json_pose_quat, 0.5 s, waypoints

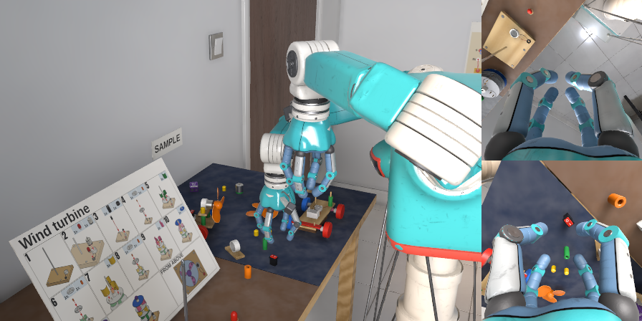R 369 67 83, -1 0 -100, 97 -25 -1, 51, tips 0 -32 124, 32 0 123, 0 32 123, -32 0 123. L 268 321 327, 1 0 -100, -22 -97 0, 18, tips 0 16 123, 16 0 124, 0 -16 123, -16 0 124. Base. Camera 163 1103 689, 25 -89 -37, -96 -27 -1
{"right": {"position": [0.369, 0.067, 0.083], "rotation": [0.003, -0.792, -0.611, 0.005], "gripper": 0.051, "thumb": [0.000, -0.032, 0.124], "index": [0.032, 0.000, 0.123], "middle": [0.000, 0.032, 0.123], "ring": [-0.032, 0.000, 0.123]}, "left": {"position": [0.268, 0.321, 0.327], "rotation": [0.002, 0.994, -0.112, 0.005], "gripper": 0.018, "thumb": [0.000, 0.016, 0.123], "index": [0.016, 0.000, 0.124], "middle": [0.000, -0.016, 0.123], "ring": [-0.016, 0.000, 0.124]}, "base": [0.000, 0.000, 0.000]}

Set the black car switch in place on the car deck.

{"right": {"position": [0.374, 0.080, 0.077], "rotation": [0.004, -0.818, -0.575, 0.003], "middle": [0.000, 0.033, 0.124], "ring": [-0.032, 0.000, 0.124]}, "left": {"rotation": [0.004, 0.994, -0.113, 0.005]}, "base": [-0.001, 0.000, 0.000]}
